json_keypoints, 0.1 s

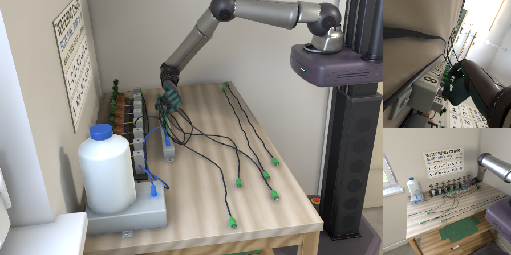R 654 36 912, 68 65 -34, -69 72 1, 0, tips 17 37 105, 18 58 107, 7 45 63, -10 43 56, -22 42 51. Base. Camera 682 1354 1493, -9 -89 -44, -99 13 -5
{"arm": {"points": [572.9, -42.3, 953.0, 661.1, 28.5, 911.9, 647.2, 43.2, 912.2], "thumb": [17.0, 36.5, 104.6], "index": [18.4, 58.3, 107.2], "middle": [6.6, 45.2, 62.7], "ring": [-10.1, 43.3, 56.1], "little": [-21.9, 41.9, 50.9]}, "base": [0.0, 0.0, 0.000]}

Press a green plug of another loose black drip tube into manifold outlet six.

{"arm": {"points": [565.2, -35.2, 941.2, 661.5, 21.6, 896.6, 649.9, 37.9, 896.7], "thumb": [21.7, 59.2, 90.0], "index": [24.4, 34.2, 89.2], "middle": [6.6, 45.2, 62.8], "ring": [-10.2, 43.4, 56.3], "little": [-22.1, 41.8, 51.1]}, "base": [0.1, -0.1, 0.000]}
